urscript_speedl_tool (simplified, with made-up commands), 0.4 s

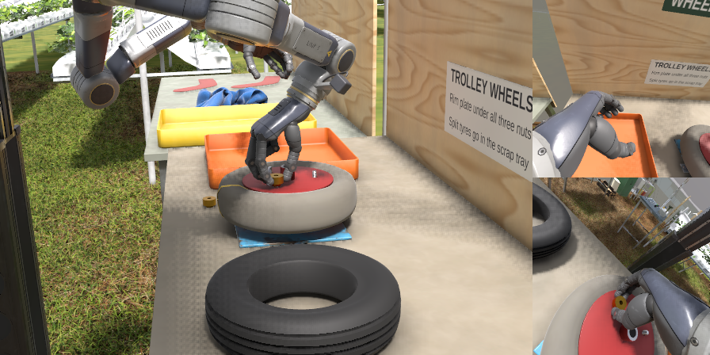R 7 346 1147, 0 100 0, -95 0 -32, 19, tips 16 30 124, 23 62 125, 6 65 125, -10 42 56, -22 41 51. L 6 217 1562, 30 73 -61, -92 6 -38, 63, tips 15 -8 124, 21 -86 125, 4 -86 125, -12 -87 122, -28 -89 109. Base. Camera 457, -1 29 96, 100 3 0

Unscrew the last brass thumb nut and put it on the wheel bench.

right: speedl(in_tool([-0.002, 0.002, 0.000, 0.00, -0.01, -0.49]), a=5)
right: rq_move(186)
right: set_thumb([0.002, -0.057, 0.017])
right: set_index([0.001, 0.033, 0.008])
right: set_middle([0.000, 0.034, 0.011])
right: set_ring([0.000, 0.000, 0.000])
right: set_little([0.000, 0.000, 0.000])
left: speedl(in_tool([-0.001, 0.000, -0.001, 0.00, 0.00, 0.00]), a=5)
left: rq_move(85)
left: set_thumb([0.000, 0.000, 0.000])
left: set_index([0.000, 0.000, 0.000])
left: set_middle([0.000, 0.000, 0.000])
left: set_ring([0.000, 0.000, 0.000])
left: set_little([0.000, 0.000, 0.000])
set_base([0.000, 0.000, 0.000])
